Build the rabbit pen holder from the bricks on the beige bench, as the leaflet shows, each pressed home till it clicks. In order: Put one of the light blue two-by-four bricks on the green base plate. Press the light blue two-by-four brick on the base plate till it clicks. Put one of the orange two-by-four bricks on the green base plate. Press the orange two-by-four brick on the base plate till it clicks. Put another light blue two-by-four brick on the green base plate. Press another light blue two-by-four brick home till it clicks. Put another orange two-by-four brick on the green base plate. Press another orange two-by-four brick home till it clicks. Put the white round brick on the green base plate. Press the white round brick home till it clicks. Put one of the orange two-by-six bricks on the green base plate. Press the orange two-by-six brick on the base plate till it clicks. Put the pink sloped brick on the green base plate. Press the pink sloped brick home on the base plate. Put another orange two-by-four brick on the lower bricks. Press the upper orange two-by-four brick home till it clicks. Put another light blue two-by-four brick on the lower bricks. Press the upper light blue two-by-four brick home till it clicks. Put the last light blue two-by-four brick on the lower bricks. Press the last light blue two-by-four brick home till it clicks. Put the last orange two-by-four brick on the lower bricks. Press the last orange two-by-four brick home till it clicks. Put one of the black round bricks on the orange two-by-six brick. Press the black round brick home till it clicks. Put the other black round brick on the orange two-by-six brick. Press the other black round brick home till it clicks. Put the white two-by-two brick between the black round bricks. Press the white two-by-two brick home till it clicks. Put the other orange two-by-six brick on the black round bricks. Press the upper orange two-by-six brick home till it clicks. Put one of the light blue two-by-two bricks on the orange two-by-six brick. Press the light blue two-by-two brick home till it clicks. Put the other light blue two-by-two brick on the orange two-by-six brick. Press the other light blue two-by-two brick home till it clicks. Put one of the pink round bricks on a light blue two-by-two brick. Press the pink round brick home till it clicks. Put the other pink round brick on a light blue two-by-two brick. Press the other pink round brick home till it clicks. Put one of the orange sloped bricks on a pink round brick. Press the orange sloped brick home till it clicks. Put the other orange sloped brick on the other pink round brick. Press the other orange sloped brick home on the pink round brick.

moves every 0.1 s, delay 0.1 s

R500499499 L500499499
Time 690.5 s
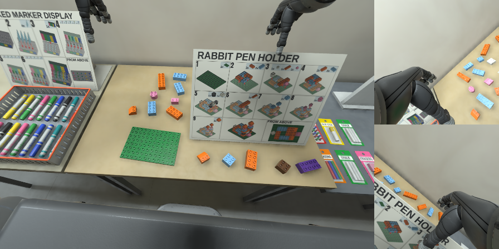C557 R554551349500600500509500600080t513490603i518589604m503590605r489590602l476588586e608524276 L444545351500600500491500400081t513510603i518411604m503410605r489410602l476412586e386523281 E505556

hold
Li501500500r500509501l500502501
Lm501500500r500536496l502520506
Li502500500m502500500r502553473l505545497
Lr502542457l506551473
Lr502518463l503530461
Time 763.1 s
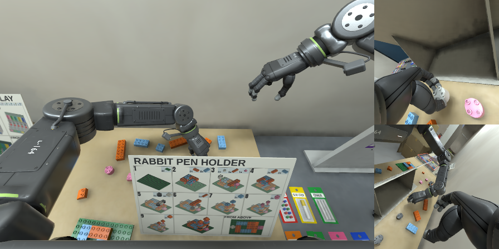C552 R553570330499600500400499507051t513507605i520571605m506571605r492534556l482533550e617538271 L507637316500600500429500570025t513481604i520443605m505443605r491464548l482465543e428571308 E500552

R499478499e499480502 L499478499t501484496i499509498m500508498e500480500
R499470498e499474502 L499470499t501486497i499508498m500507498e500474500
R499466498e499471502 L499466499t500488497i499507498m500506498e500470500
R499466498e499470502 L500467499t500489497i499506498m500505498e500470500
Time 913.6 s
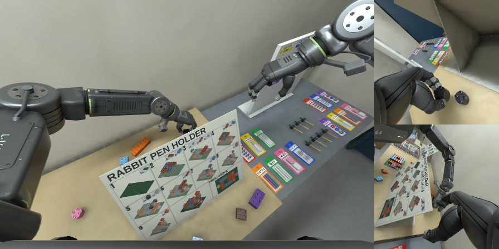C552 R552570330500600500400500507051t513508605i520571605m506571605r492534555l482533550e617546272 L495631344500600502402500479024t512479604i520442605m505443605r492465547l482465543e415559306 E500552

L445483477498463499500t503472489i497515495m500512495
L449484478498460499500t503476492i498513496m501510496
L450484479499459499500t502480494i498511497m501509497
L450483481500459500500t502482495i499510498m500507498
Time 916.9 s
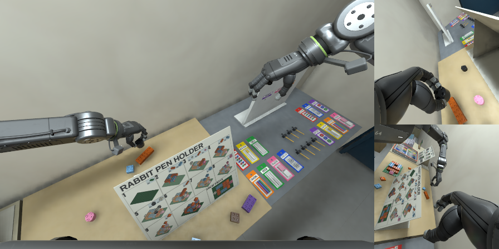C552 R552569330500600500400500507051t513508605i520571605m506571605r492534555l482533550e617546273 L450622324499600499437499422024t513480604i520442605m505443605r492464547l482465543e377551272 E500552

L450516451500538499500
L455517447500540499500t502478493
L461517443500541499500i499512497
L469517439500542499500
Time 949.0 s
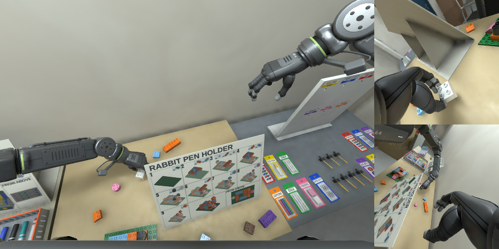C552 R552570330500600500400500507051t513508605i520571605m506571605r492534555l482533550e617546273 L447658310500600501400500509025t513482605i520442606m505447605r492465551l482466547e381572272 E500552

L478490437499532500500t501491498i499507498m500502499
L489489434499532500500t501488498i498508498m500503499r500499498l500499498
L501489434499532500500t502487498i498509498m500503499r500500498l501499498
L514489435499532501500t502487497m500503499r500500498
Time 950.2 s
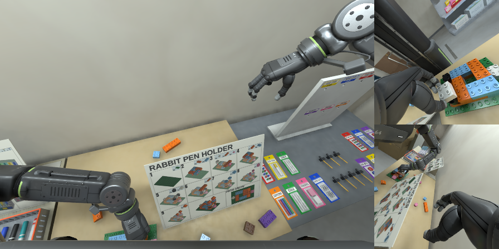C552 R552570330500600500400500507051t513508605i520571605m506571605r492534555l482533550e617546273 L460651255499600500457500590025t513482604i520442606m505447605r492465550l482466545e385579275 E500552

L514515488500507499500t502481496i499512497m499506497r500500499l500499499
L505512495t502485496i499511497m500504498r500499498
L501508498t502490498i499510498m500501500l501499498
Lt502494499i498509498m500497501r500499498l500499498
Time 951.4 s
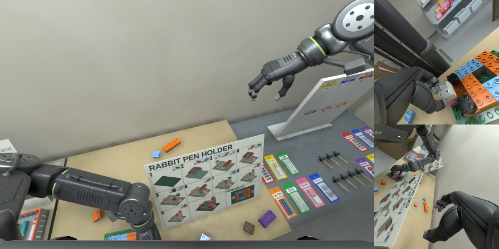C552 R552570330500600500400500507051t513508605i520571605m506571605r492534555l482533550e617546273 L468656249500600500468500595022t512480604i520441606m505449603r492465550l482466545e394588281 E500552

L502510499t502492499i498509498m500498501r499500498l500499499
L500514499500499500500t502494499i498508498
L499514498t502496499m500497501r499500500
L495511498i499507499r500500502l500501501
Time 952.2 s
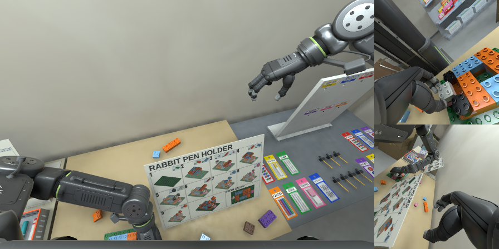C552 R552570330500600500400500507051t513508605i520571605m506571605r492534555l482533550e617546273 L466662249499600498465502594024t513481605i520442606m505447604r491465550l482466545e394589279 E500552

L495502498t502493499i499508498m500499500
L498503499t502495499i499507498r499500500
L499503499t501497499i499505499r500501501l500500501
Lt500498500i500502500m500501500
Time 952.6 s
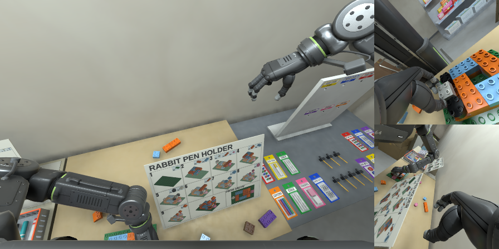C552 R552570330500600500400500507051t513508605i520571605m506571605r492534555l482533550e617546273 L464662249499600498465502594023t512481605i520442606m505448604r491464548l482465544e393589278 E500552

L499501499t499500500i500499500m500501500r500500499l500501500
Li500499500m500499500r500499499l500500499
Lt500501500i500498500m500498500
Lt500503500i500498500m500497500
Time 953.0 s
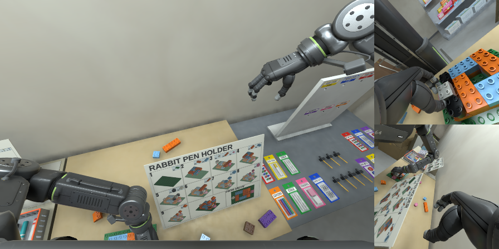C552 R552570330500600500400500507051t513508605i520571605m506571605r492534555l482533550e617546273 L464663249499600498465502594025t511482605i521440606m505448604r491465549l482466544e393589278 E500552

Lt501506500i500495500m500493501r500500501l501500501
Li500497500m500492501r500501504l500500502
Li500499499r500500503l500501504
Lt502502499i499501499m500497500r500500503
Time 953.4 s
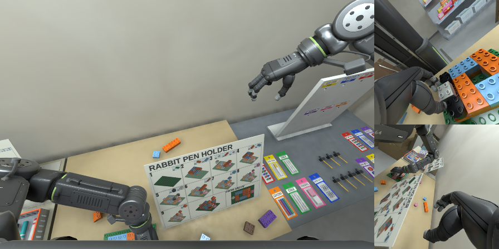C552 R552570330500600500400500507051t513508605i520571605m506571605r492534555l482533550e617546273 L464663249499600498465502594034t512485605i521436606m505441605r492465550l482465545e393589278 E500552

Li499501499
Li500501500m500499500r500500502l500500501
L500500499t501501500i500499500m500498500
L501500499i500499500
L503500500r500501501l501500501
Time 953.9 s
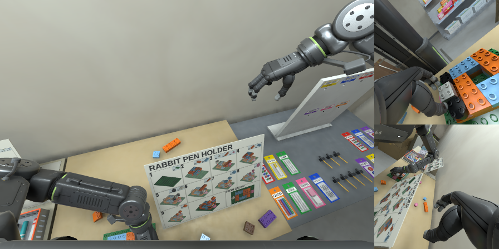C552 R552570330500600500400500507051t513508605i520571605m506571605r492534555l482533550e617546273 L464663249499600498465502594038t513487604i520437605m505437605r492465554l481466549e393589278 E500552

L506500500t500500501
L509500501t499497500i500503500m500502500r500501501l501501501
L509500501t499494500i500505500m500505500r500501501e509502509
L507500501500501500500t500492500i500507500m500507500e509501509
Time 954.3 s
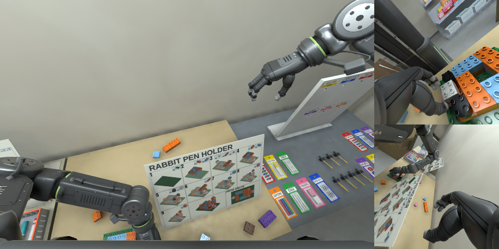C552 R552570330500600500400500507051t513508605i520571605m506571605r492534555l482533550e617546273 L467663249499600498465502594036t513486604i520438605m505438605r492466555l482467550e394590279 E500552

L505500502500505500500t500489500i500511500m500511500e510501510
L504501505501510499500t500489500i500508500m500507500
L502502506502514499500t500493500i500505500m500505500
L500502506502515499500i500503500m500503500
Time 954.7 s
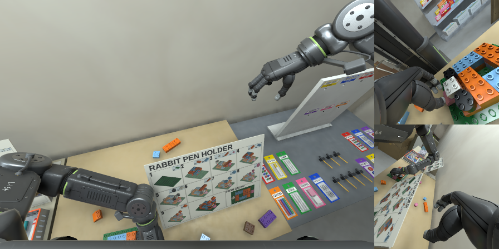C552 R552570330500600500400500507051t513508605i520571605m506571605r492534555l482533550e617546273 L468663250499600498472501596013t513474604i520448605m505448605r492466555l482467550e398590282 E500552

L499501504501511499500t500498499i500502499m500502499
Lt501485495i499509497m500508497r500500498l500500499
L499500500t500497500i500502500m500501500r499500500l500500501
L499500499500501500500t501489496i499505498m500505498r500500499l500500499
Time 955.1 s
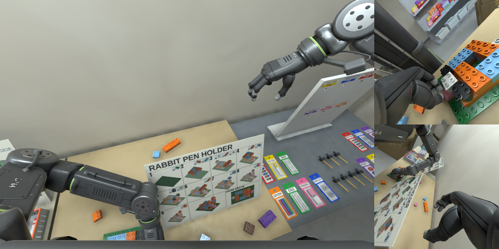C552 R552570330500600500400500507051t513508605i520571605m506571605r492534555l482533550e617546273 L468664252500600499483500599000t513465602i519455604m505454603r492466555l482467549e401591285 E500552

Lt499506502i500496501m500497501r500500501l500500501
Lm500497501
hold
Lt500503501
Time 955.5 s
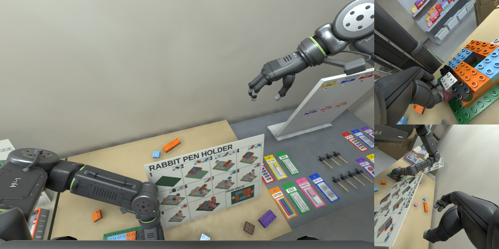C552 R552570330500600500400500507051t513508605i520571605m506571605r492534555l482533550e617546273 L468664252500600499484501599005t512469604i519451605m505452604r492466555l482467550e401591285 E500552

L498500499
L495500498
L492500498
L491500498
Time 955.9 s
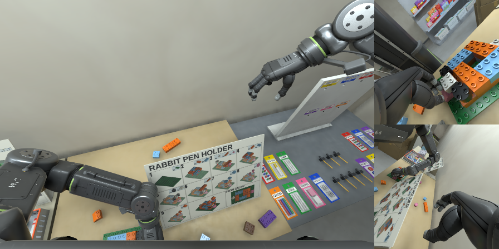C552 R552570330500600500400500507051t513508605i520571605m506571605r492534555l482533550e617546273 L467664252500600499483501599007t512471604i519451605m505451605r492466556l482467550e400590285 E500552

L491500498
L492500498
L493500498
hold
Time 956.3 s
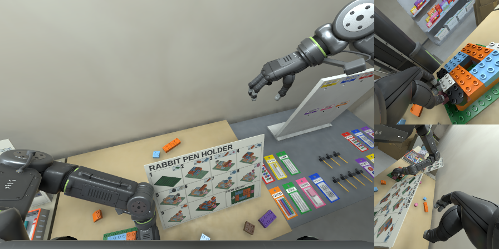C552 R552570330500600500400500507051t513508605i520571605m506571605r492534555l482533550e617546273 L465664251500600499484501599007t512471604i519451605m505451605r492466556l482467550e398589284 E500552

hold
hold
Li501500501
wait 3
L502500499
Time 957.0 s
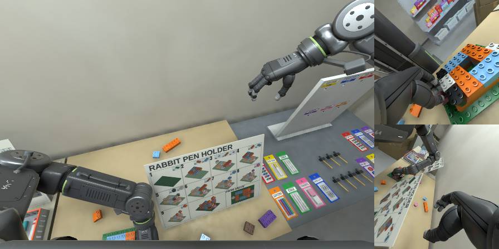C552 R552570330500600500400500507051t513508605i520571605m506571605r492534555l482533550e617546273 L464664251500600499483501599007t512471604i520451606m505451605r492466556l482467550e397589283 E500552

L504498500t500503500i500498499m500497500
L504489500t500508500i500491499m500492500
L502480500t500513500i500486500m500487501
L500481499t500516500i500483500m500484501
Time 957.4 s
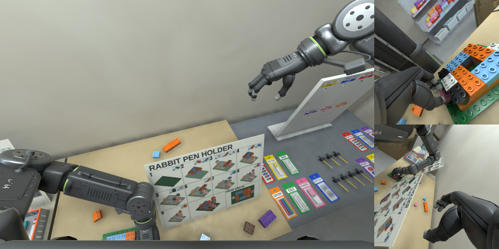C552 R552570330500600500400500507051t513508605i520571605m506571605r492534555l482533550e617546273 L465662251500600499484500599018t512476604i520445605m505445605r492466556l482467550e398589284 E500552

L498488499501500500500t500515500i500486500m500486500
L490494503503500500500
L482496507505499501500
L475496510507499501500
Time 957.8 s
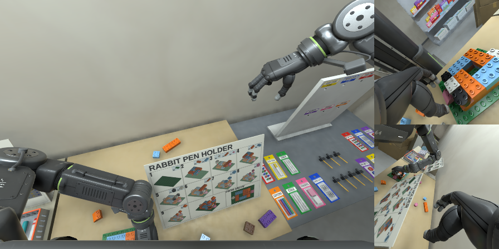C552 R552570330500600500400500507051t513508605i520571605m506571605r492534555l482533550e617546273 L464658252500600501483499599050t512492605i520429605m505430605r492466556l482467550e396587284 E500552

L473497511507499501500
L480498508505499501500
hold
L496502501
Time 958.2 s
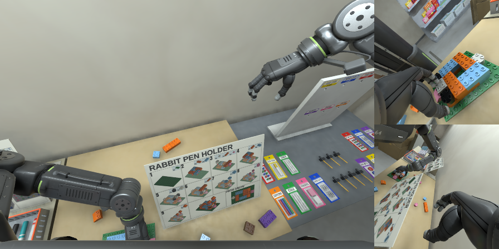C552 R552570330500600500400500507051t513508605i520571605m506571605r492534555l482533550e617546273 L456657256499600508482492598051t512493605i520429605m505429605r492466556l482467550e389581279 E500552

L499505500
L499507499
L500508499
L499509499
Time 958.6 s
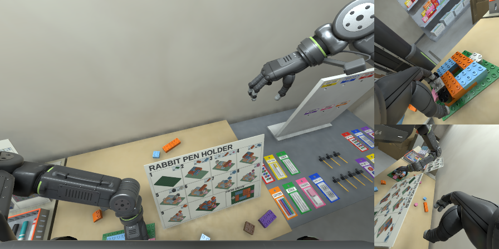C552 R552570330500600500400500507051t513508605i520571605m506571605r492534555l482533550e617546273 L456659256498600508482491598051t512493605i520429605m505429605r492466556l482467550e389581279 E500552

L500511499
L499511499
L499512500i499499500m500499501
Lm500498502
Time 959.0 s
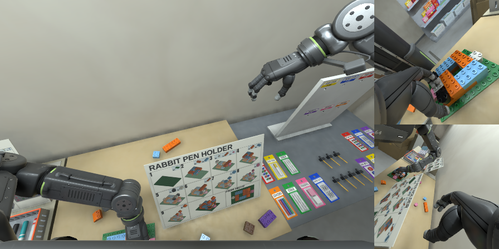C552 R552570330500600500400500507051t513508605i520571605m506571605r492534555l482533550e617546273 L456661256498600507482492598050t512493605i520430605m505430604r492466556l482467550e389583279 E500552

hold
Lm500497503
Li499497501m500496503
hold
